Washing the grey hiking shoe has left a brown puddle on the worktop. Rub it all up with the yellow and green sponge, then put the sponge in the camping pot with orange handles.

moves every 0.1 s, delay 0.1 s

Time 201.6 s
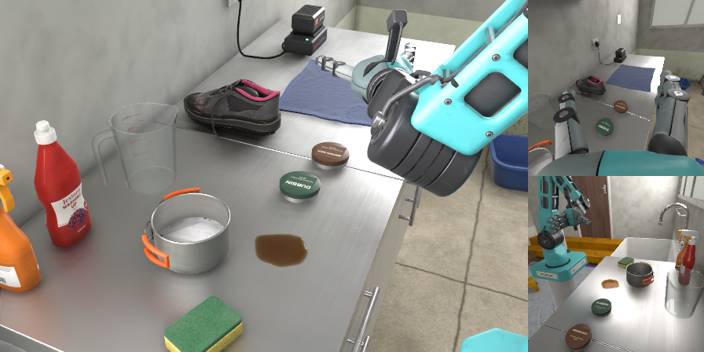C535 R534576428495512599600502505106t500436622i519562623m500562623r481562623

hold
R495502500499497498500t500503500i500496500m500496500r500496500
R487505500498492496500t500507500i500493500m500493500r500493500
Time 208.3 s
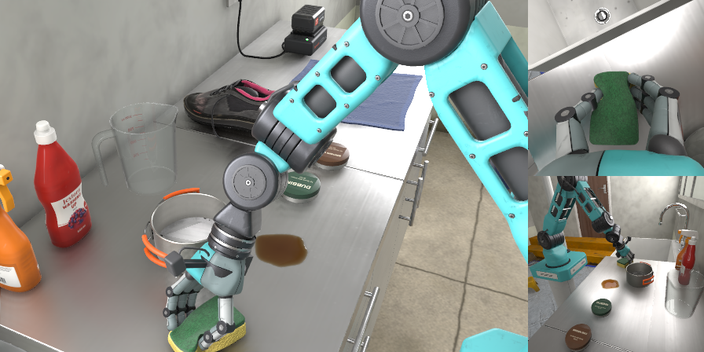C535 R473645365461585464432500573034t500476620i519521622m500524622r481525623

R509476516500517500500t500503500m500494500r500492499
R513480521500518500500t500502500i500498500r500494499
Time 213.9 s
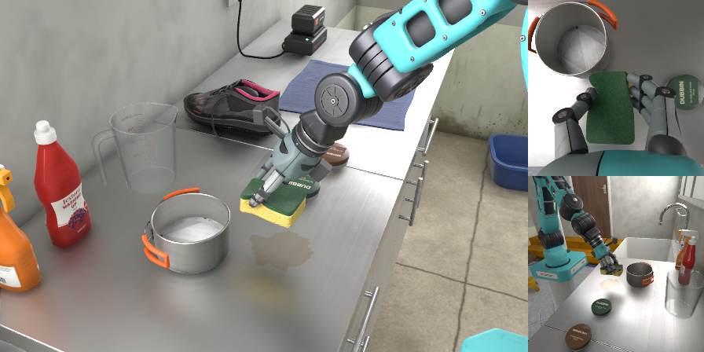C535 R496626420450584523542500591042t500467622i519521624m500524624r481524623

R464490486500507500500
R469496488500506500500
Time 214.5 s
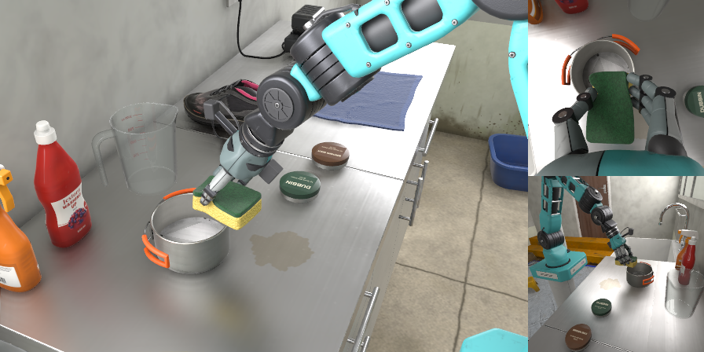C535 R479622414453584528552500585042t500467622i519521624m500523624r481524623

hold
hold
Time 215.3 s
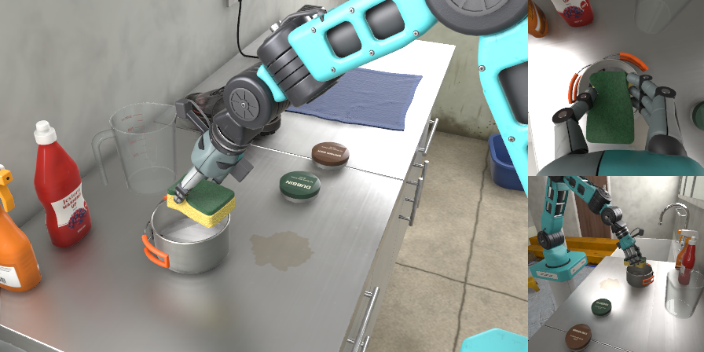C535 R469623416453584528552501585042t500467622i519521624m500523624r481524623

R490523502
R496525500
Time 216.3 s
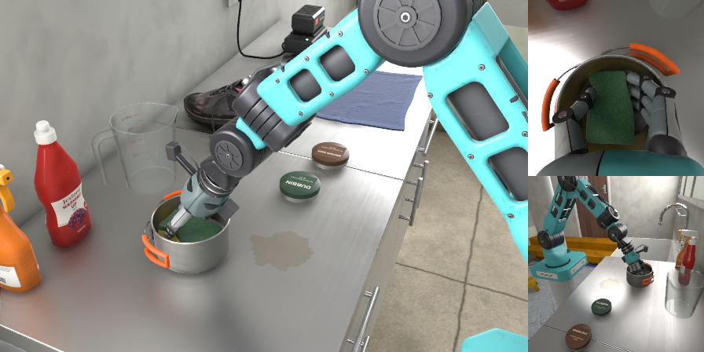C535 R463641417453584528552500585042t500467622i519521624m500523624r481524623

Rt500505499i500499499
R500500499t500503500i500503500m500501500r500501500
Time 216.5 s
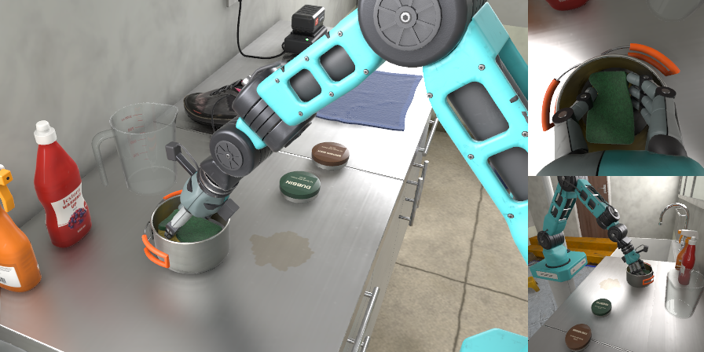C535 R463641416453584528552500585042t500467622i519521624m500523624r481524623

R499500498t500498500i500511500m500509500r500508500
R499500497t500495500i500515500m500513500r500512500
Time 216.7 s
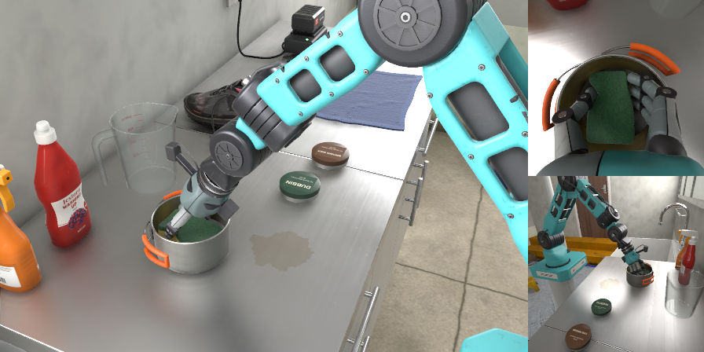C535 R463641416453584528552501585044t500466622i519523623m500525624r481526624

R500500497t500495499i500514499m500512499r500511499
R500500498t500496499i500511499m500510499r500509499
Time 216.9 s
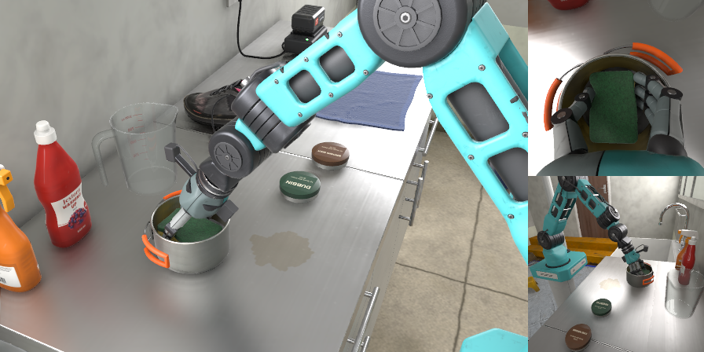C535 R463641416453584528552501585052t500464622i519529624m500531624r481532624

R500500499t500497499i500505500m500506499r500506499
R500500499i500503500m500501500
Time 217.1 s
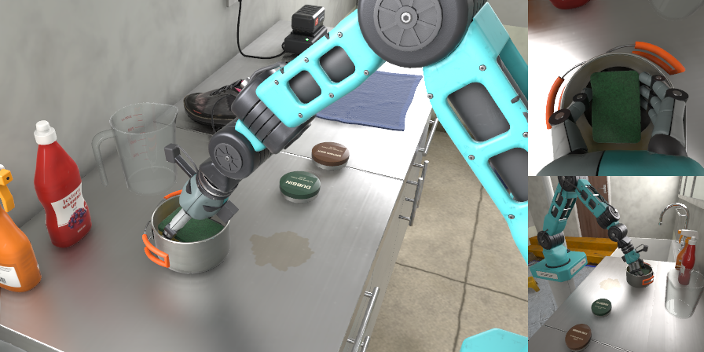C535 R463641415453584528552501585063t500461622i519537623m500538623r481538623

R500499499t500499500m500499500r500499500
R500494499t500501500i500500499
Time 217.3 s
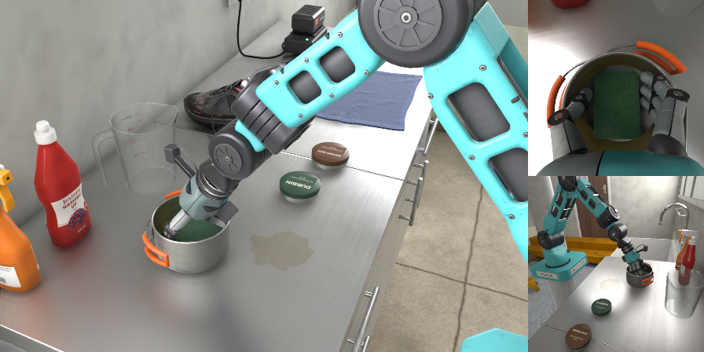C535 R463641415453584528552500585065t500460621i519538623m500539623r481540623

R501487499i500499500
R503478498i500499500m500499500
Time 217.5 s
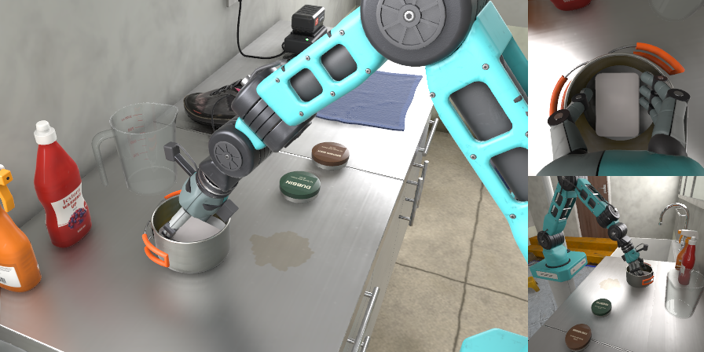C535 R463639415453584528552501585064t500460621i519538623m500539623r481539623

R505473497
R507474496r500499500
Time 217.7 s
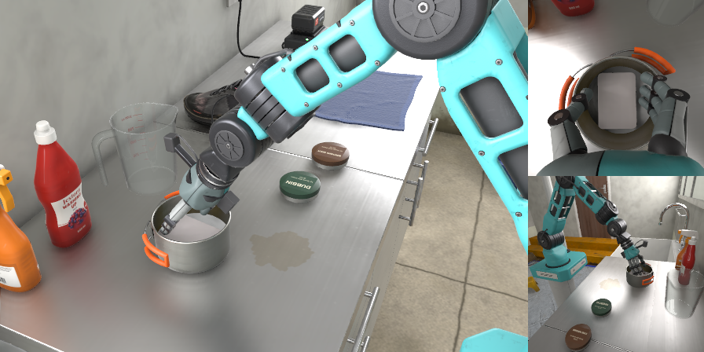C535 R464634414453584528552501585063t500461621i519538623m500538623r481539623

R506480497
R504488498
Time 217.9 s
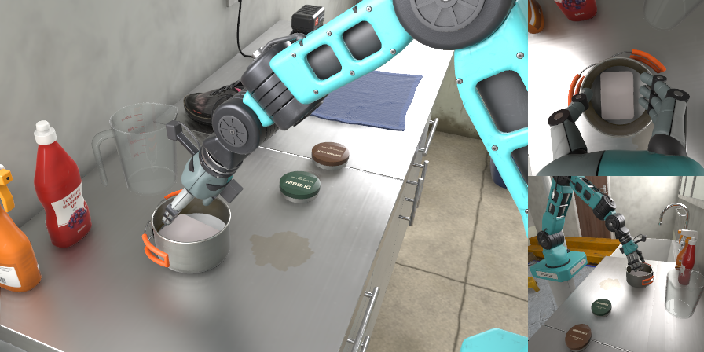C535 R465629413453584528552501585063t500461621i519538623m500538623r481538623

hold
hold
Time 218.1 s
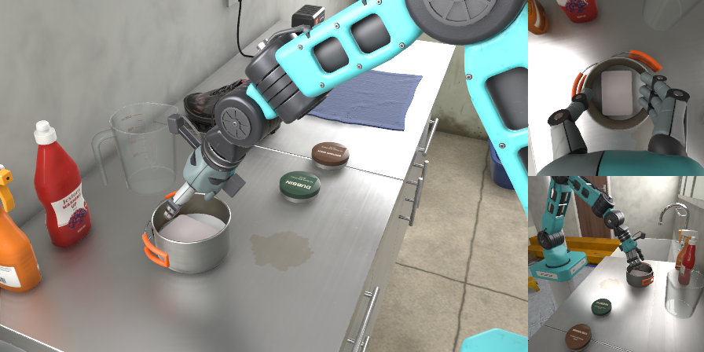C535 R466627413453584528552501585063t500461621i519538623m500538623r481538623

hold
hold
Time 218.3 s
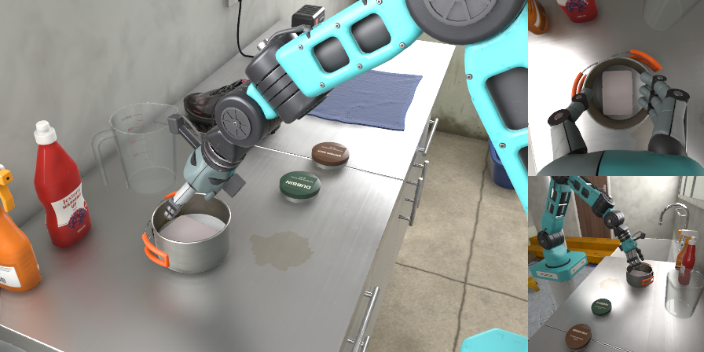C535 R466627413453584528552501585063t500461621i519538623m500538623r481538623

hold
R508494495t500499500i500501500m500501500r500501500
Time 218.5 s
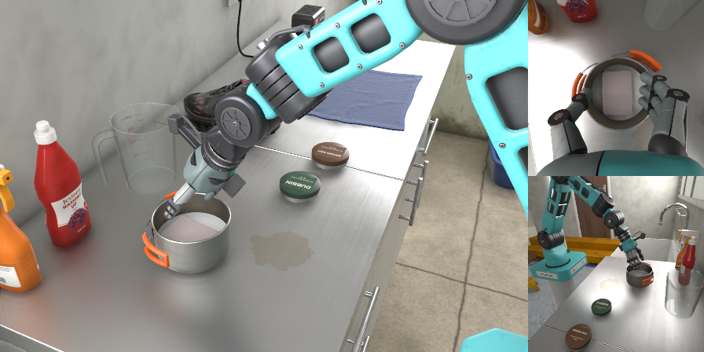C535 R466627413453584528552501585063t500461621i519538623m500538623r481538623

R518487489t500495500i500505500m500504500r500504500
R528480483t500492500i500508500m500508500r500508500
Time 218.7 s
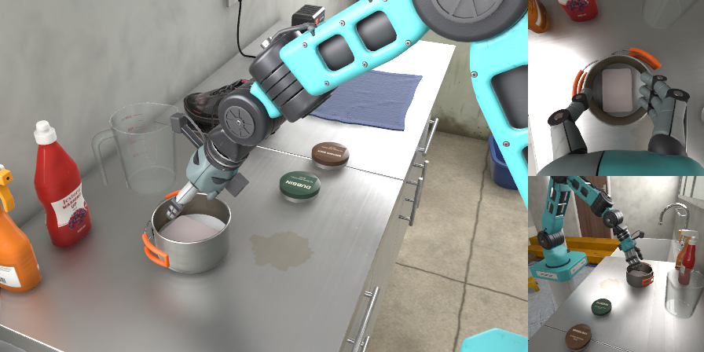C535 R468625412453584528552501585063t500461621i519538623m500538623r481538623

R533478479t500489500i500511500m500511500r500511500
R532479480t500487500i500512500m500512500r500512500
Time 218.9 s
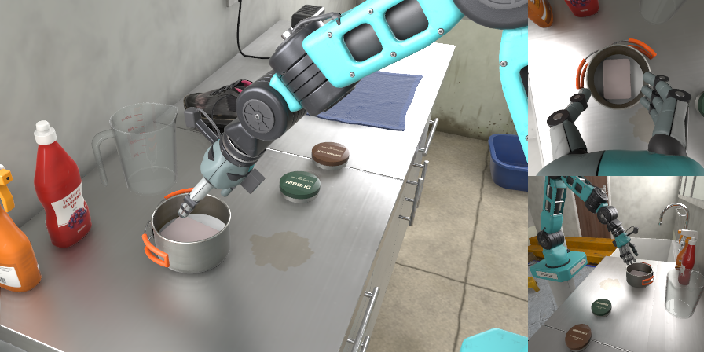C535 R473622409453584528552501585069t500458622i519541623m500541623r481541623

R527482483t500488500i500512500m500512500r500511500
R520487488t500487500i500512500m500512500r500509500
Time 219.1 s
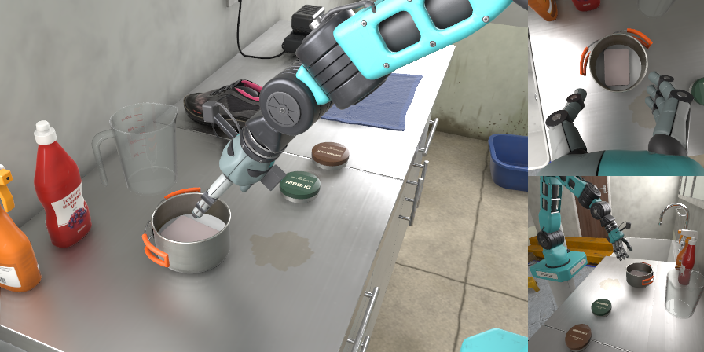C535 R481617404453584528552501585086t500450622i519550623m500550623r481550623

R513491492t500489501m500511500r500511500
R506496497t500493501i500506500
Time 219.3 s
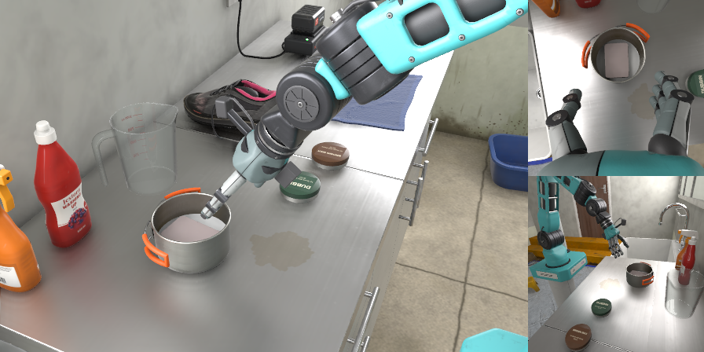C535 R485614402453584528552501585096t500445622i519555623m500556623r481554623

R502499499i500504500
Rt500498499
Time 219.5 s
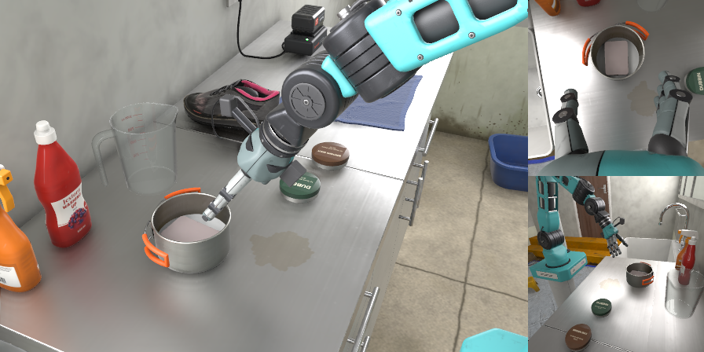C535 R486613401453584528552500585106t500438623i519561623m500563623r481562623

Rt500498499
hold
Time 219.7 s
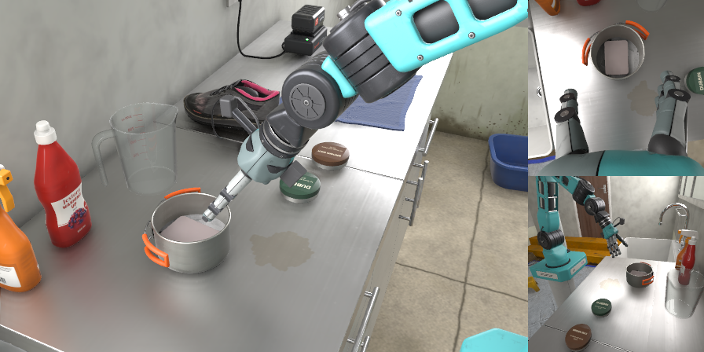C535 R486614401453584528552501585106t500438623i519563623m500563623r481563623

hold
hold
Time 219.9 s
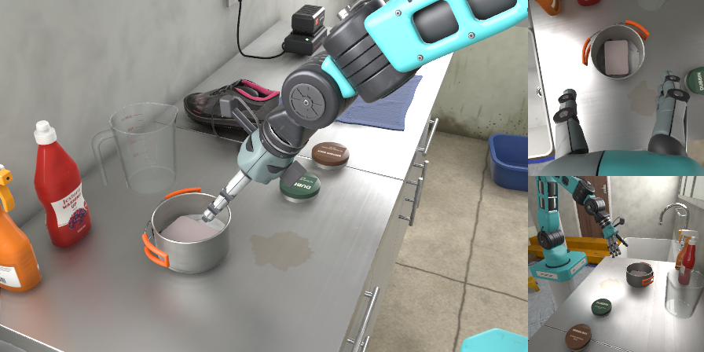C535 R486614401453584528552501585106t500437622i519563623m500563623r481562623

hold
hold
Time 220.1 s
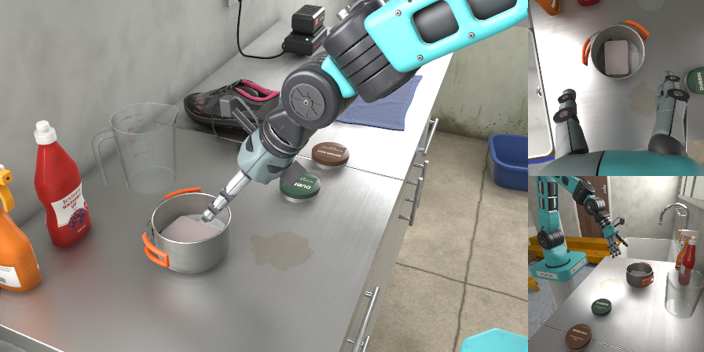C535 R486614401453584528552501585106t500436622i519563623m500563623r481562623

hold
hold
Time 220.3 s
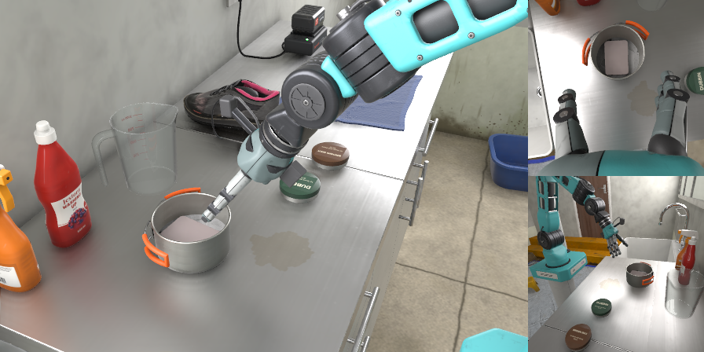C535 R486614401453584528552501585106t500436622i519563623m500563623r481562623

hold
hold
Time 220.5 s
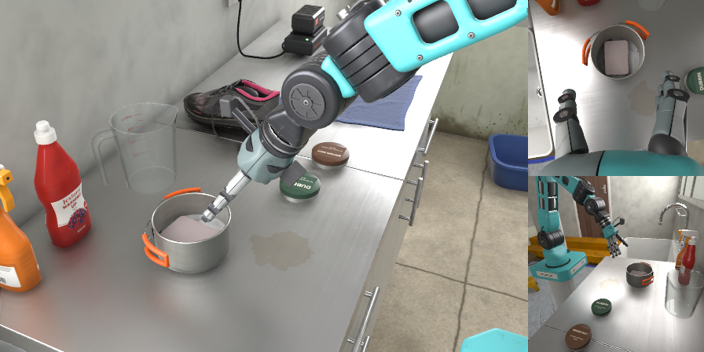C535 R486614401453584528552501585106t500436622i519563623m500563623r481562623

hold
hold
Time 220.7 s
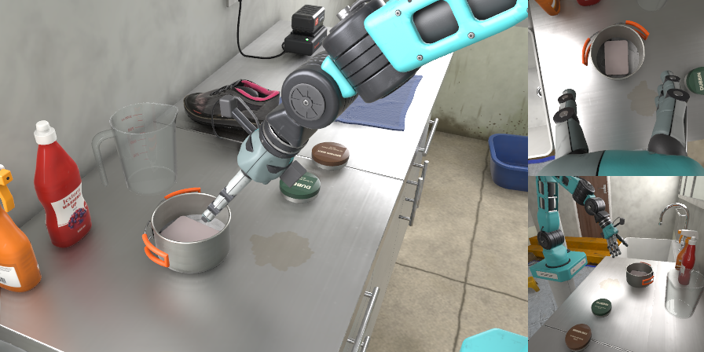C535 R486614401453584528552501585106t500436622i519563623m500563623r481562623

hold
hold
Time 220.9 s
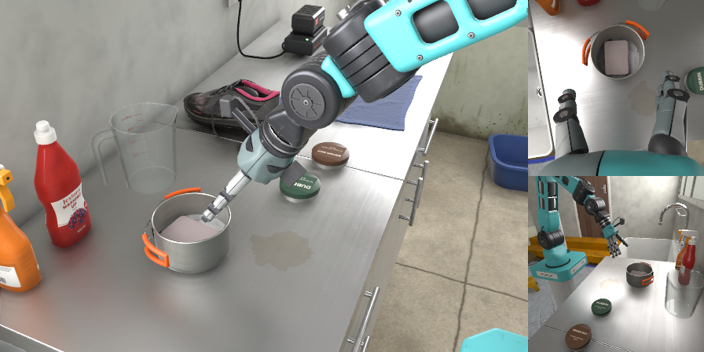C535 R486614401453584528552501585106t500436622i519563623m500563623r481562623

done
